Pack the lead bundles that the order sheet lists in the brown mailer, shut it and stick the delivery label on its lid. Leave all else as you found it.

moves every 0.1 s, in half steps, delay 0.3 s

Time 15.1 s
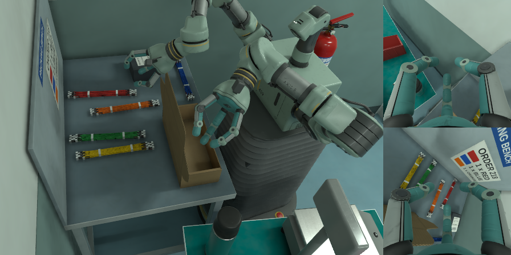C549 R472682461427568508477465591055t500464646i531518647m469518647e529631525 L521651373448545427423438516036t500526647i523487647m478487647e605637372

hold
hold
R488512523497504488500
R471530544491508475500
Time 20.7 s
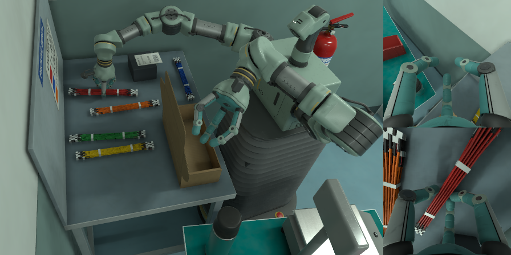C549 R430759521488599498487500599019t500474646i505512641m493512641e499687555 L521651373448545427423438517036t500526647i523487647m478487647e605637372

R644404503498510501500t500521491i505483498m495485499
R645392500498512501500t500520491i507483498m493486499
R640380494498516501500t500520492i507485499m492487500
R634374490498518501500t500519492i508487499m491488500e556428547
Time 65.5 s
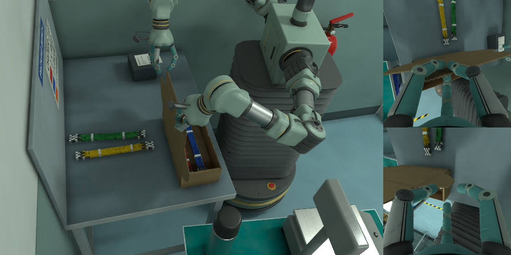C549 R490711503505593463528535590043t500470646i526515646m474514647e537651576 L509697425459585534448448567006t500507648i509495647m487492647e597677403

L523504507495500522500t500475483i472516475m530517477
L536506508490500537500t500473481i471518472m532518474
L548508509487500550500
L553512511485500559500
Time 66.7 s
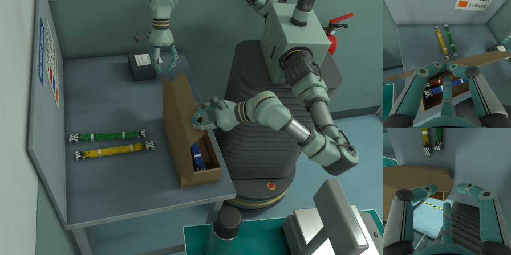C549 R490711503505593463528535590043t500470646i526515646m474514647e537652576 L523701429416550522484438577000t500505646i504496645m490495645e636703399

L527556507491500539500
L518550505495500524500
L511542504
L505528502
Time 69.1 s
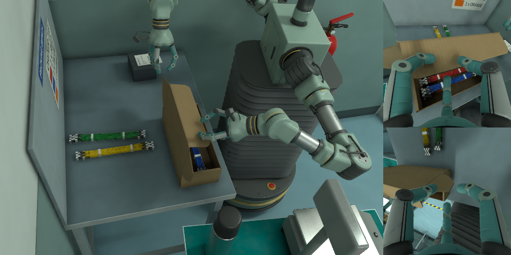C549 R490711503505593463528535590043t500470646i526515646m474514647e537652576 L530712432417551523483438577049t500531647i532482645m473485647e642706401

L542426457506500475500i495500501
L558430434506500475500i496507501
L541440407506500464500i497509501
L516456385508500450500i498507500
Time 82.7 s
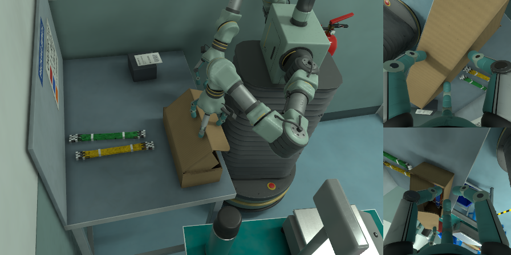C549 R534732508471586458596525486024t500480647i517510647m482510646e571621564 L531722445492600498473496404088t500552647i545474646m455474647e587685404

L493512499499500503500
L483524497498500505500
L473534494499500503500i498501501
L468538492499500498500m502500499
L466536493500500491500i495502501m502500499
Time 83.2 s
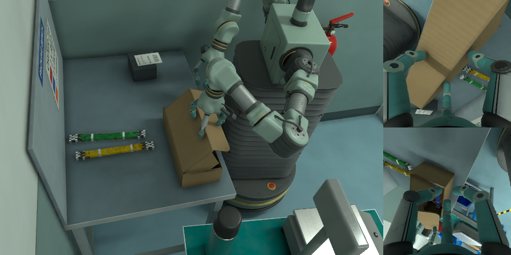C549 R534732508471586458596525486024t500480647i517510647m482510646e571621564 L531723445491600498473495404089t500552647i546473646m455474647e587686404

L466534493501500488500t500497499i494503500m504502499
L471532493501500488500t500494500i490506500m508504500
L475532494502502490500m507504500
L485534496499500498500
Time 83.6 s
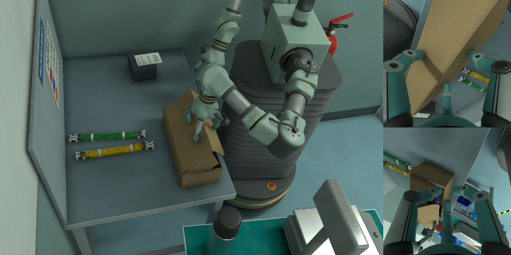C549 R534732508471586458596525486024t500480647i517510647m482510646e571621564 L526729444494600499473497404090t500551647i549471647m455475646e584688405

L496538500497500508500t500498500
L508536503494500520500t500499500i490505500m503500501
L518534505491500528500t500501500i492504500m501498501
L522528505491500528500i494503500m500497501
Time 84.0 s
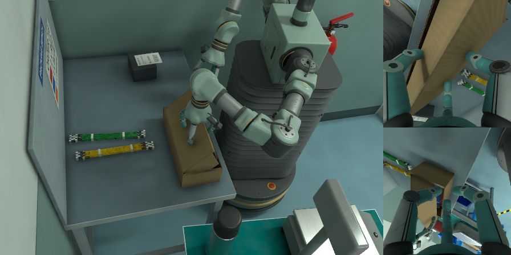C549 R534732508471586458596525486024t500480647i517510647m482510646e571621564 L523733443496600499473498404085t500548647i549472647m459479646e582689406

L520524506493500523500t500502500m500496501
L515518504498500514500t500502500i495503500m500496500
Lt500502500i495503500m500495500
Lt500502500i495503500m500495500
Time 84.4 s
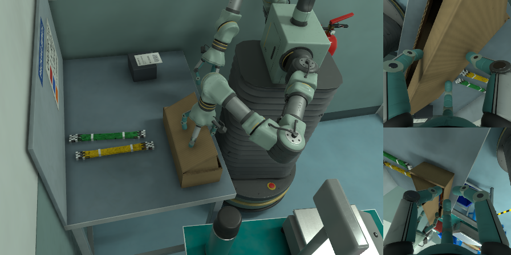C549 R534732508471586458596525486024t500480647i517510647m482510646e571621564 L525737444480598494474489404087t500549646i550471646m457480646e589693403

hold
Lm500496501
hold
Li494503501
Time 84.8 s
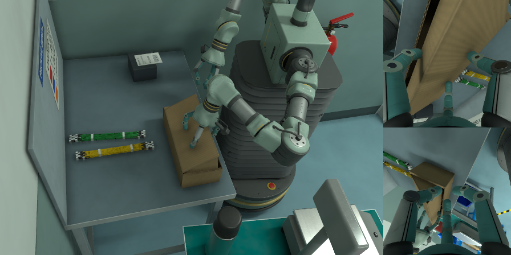C549 R533732508471586458596525486024t500480647i517510647m482510646e571621564 L525738444476597494473488404090t500550646i552471646m455479646e591694402

L507504501t500504501i497501501m498495501
L512502501502498495500t500509501i500499501m494493501
L514504502501498488500t500512500i502498500m491491500
L512504503505498482500t500510500i502499500
L511504504506500475500t500507499m496493499
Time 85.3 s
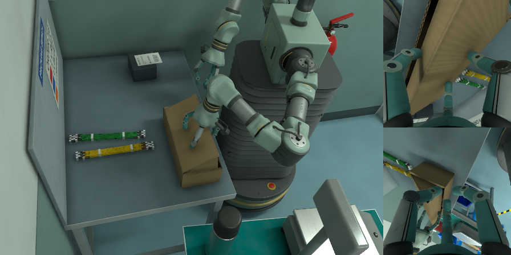C549 R533732508471586458596525486024t500480647i517510647m482510646e571621564 L526738444477597494473488404095t500553647i553469647m452477647e591694402

L511506504507500471500t500505500i501500500m498493500
L511510504508500468500t500503500m500494500
R503498501 L511514504509500465500m502494500
L511518504508500468500m504494500
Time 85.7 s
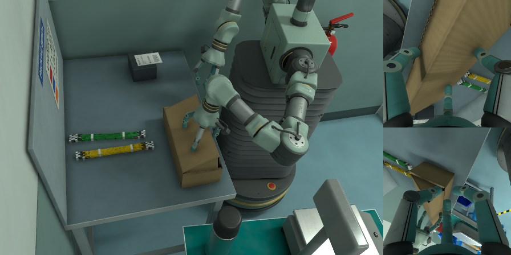C549 R533732508471586458596525486024t500480647i517510647m482510646e571621564 L527738444485599496473492404113t500565646i555468647m442471646e589693403

L509520505508500470500t500499500m505495500
L508522503506500475500t500498500i499501500m505497501
L506522504504500479500t500492501i493504501m510504502
L506520504502500486500t500486501i486508501m515509502
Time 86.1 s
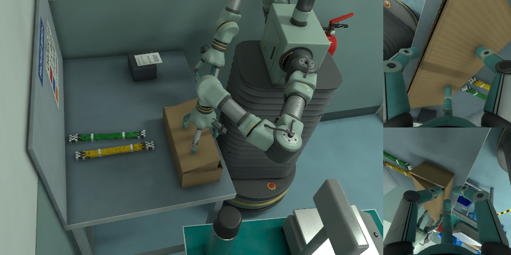C549 R533732508471586458596525486024t500480647i517510647m482510646e571621564 L528740444501600500473500404117t500567646i555468647m440467646e584693405

L505518502t500484501i483510500m521513501
Lt500490500i490506500m516510501
Lt500497500i501500500m507505500
Lt500501500i507496500m499500500
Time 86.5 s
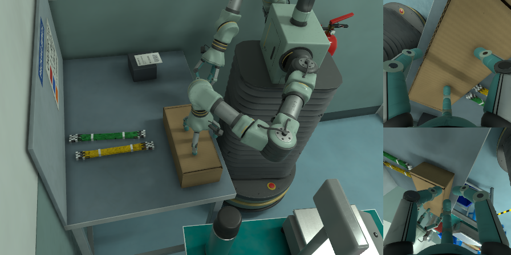C549 R534732508471586458596525486024t500480647i517510647m482510646e571621564 L529743445510599503473506404099t500558647i546473648m447469647e582693406

Lt500504500i509495500m497499500
Lt500506500i507495500m496498501
Lt500507500i506496500m495497501
R497498503498502501500 L504506500m494497500
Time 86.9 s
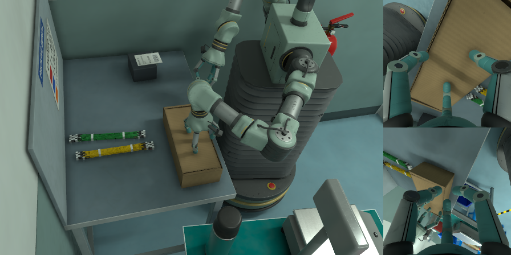C549 R534732508471586458596525486024t500480647i517510647m482510646e571621564 L529743445510599503473506404090t500554647i544475647m454473647e582694406

R481500517493510510500 L503486501t500506500i504498499m493496500
R461502535486524517500 L499460503t500507500i505497499m491495500
R438504557476538530500e454518525 L478432505499496498500t500506500i506497499m491495500
R421502573470550540500e421536540 L453414508497490503500t500504500m495497500
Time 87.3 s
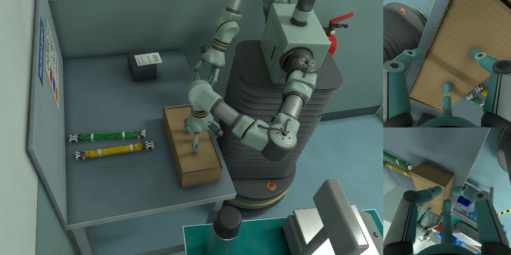C549 R533732508471586458596526486024t500480647i517510647m482510646e571621564 L529743445510599503473506404099t500558647i551470648m452473647e582693406

R410504587468558545500e390560554 L424424510496484506500
R404506589469560547500e375582559 L396440512495480509500i501499500
R414506581473554543500e381594556 L380458512494476511500
R428504565477544537500e396594551 L376466512495476513500
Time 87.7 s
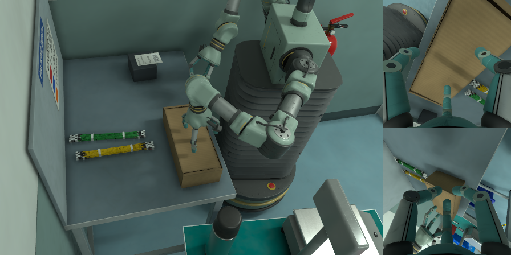C549 R523733516449574456586536463024t500480647i517510647m482510646e561625570 L525734445510599503476505403115t500566647i557467647m443467647e577688409

R452500548484532527500e423578539 L392470509495478513500
R468498532489522520500e447558528 L414474508496482511500
R484496518492512512500e470536516 L440480507497488508500
Re484520507 L460486505498492505500
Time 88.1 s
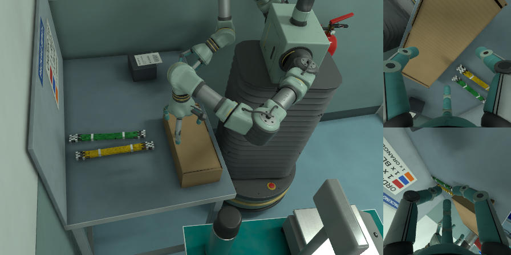C549 R508734528424555465562545436024t500480647i517510647m482510646e544639579 L506727447505600501488502401116t500566647i557467647m443467647e564684417

L477492504
R501498502
hold
hold
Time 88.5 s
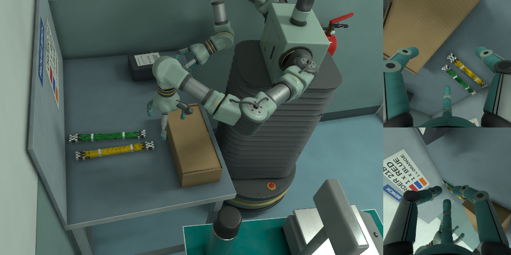C549 R505733531418548468555546430024t500480647i517510647m482510646e541643581 L496724447501600500495500400116t500566647i557467647m443467647e559682422

hold
hold
B496505497
B488513492
L506496499 B480522486
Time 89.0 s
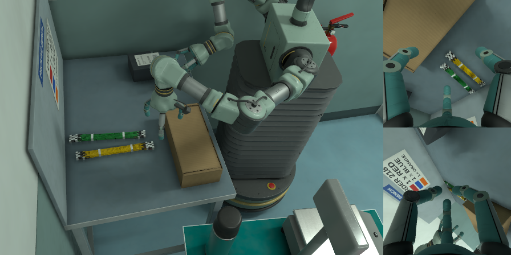C549 R505733531418548468554546430024t500480647i517510647m482510646e540643581 L495724447500600500495500400116t500566647i557467647m443467647e559682423

B472531481
B466539477
B461544473
B458548471
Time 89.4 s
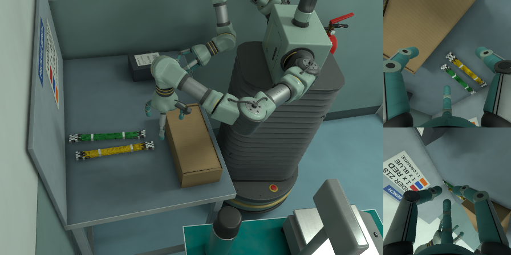C549 R510734529417548470552545428024t500480647i517510647m482510646e550643576 L498724446501600500492500400116t500566647i557467647m443467647e563682417

B456550470
B456550469
B458548470
B462544473
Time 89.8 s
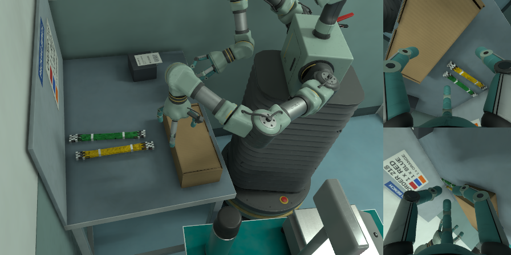C549 R528733520415548477546546424024t500480647i517510647m482510646e571643563 L508724437500600500484500401116t500566647i557467647m443467647e570682404

B466538477
B472531481
B479523486
B488514491
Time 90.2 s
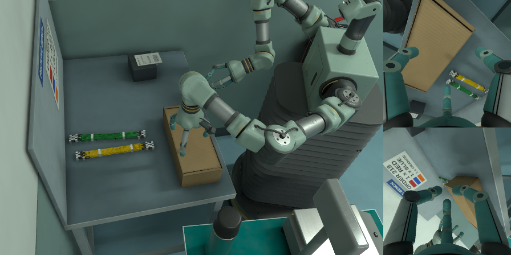C549 R544733509414548484540546421024t500480647i517510647m482510646e590643550 L518724428500600500476500403116t500566647i557467647m443467647e576682391

hold
hold
hold
hold
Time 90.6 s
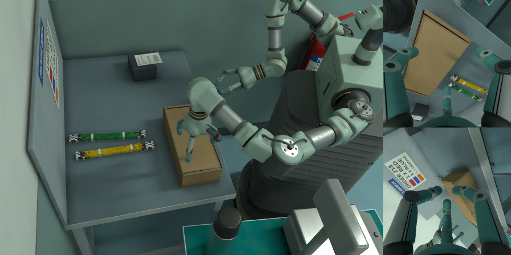C549 R551733504413548488537546419024t500480647i517510647m482510646e596643545 L522724424500600500472500404116t500566647i557467647m443467647e577682387

hold
hold
hold
hold
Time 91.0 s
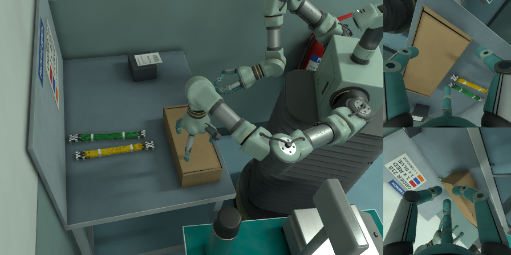C549 R550734505413548487537546419024t500480647i517510647m482510646e596643544 L521724425501600500472500404116t500566647i557467647m443467647e578682386

hold
hold
hold
hold
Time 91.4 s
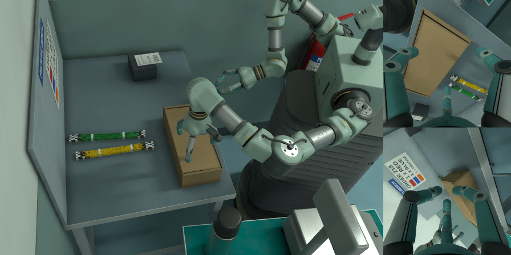C549 R550733504413548487537546419024t500480647i517510647m482510646e596643544 L522724425500600500472500404116t500566647i557467647m443467647e578682386

R486500522e488524551
R466506546499502503500e478548602
R438512581499504503500e478580666
R419518607497504503500e490606697
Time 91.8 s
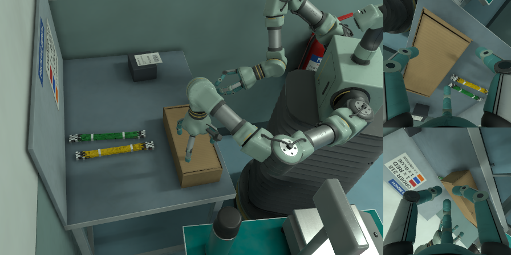C549 R550733504413548487537546419024t500480647i517510647m482510646e596644546 L522724425500600500472500404116t500566647i557467647m443467647e578682386

R405520624498506505500e509624715
R400520633498506505500e529634700
R397520636499506507500e543640678
R395522637499506507500e551630648
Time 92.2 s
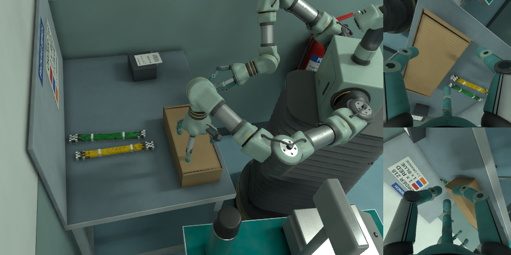C549 R540736516413547488535545418024t500480647i517510647m482510646e594657573 L521724425501600500472500404116t500566647i557467647m443467647e578682386

R396522639501506506500e549600609
R396522639501506506500e539570572
R398520634500506504500e526546543
R402520628498506505500e513536523
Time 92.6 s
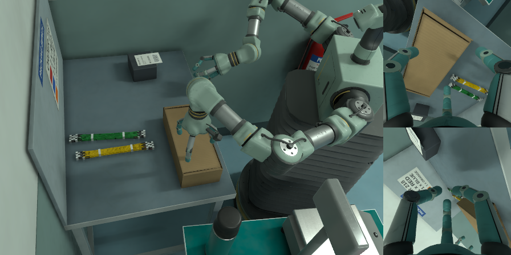C549 R524739536411544491531545416024t500480647i517510647m482510646e601677599 L522724425500600500473500404116t500566647i557467647m443467647e578682386

R415516609
R433512590500504504500
R455506562499502503500
R472504539
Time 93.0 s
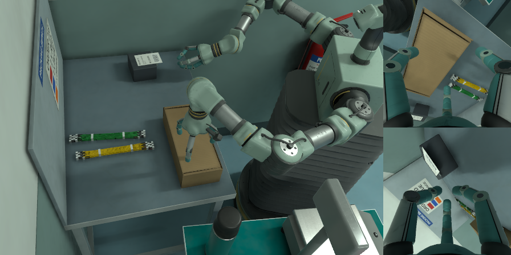C549 R507743557410542494527546415024t500480647i517510647m482510646e604683605 L522724425500600500472500404116t500566647i557467647m443467647e578682386

R486500522
hold
hold
hold
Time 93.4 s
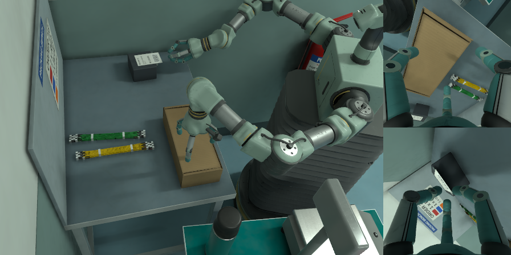C549 R499745567409541495526546415024t500480647i517510647m482510646e604686605 L521724425500600500472500404116t500566647i557467647m443467647e578682386

hold
R485510496499502507500
R471520493499502513500
R459522492499502513500
R456516496
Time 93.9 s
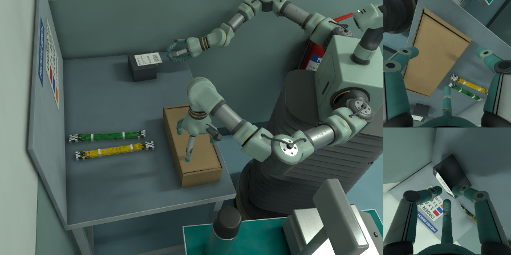C549 R498745568409541495526546415024t500480647i517510647m482510646e604686605 L522724425500600500472500404116t500566647i557467647m443467647e578682386

R456506496501500506500
R459498497
R464496499
R469494499
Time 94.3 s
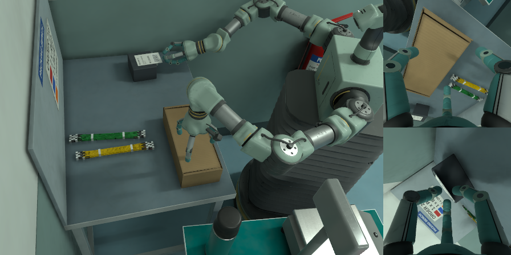C549 R492748567407535495522547414024t500480647i517510647m482510646e601694601 L521724425501600500472500404116t500566647i557467647m443467647e578682386

R480496500
hold
hold
hold
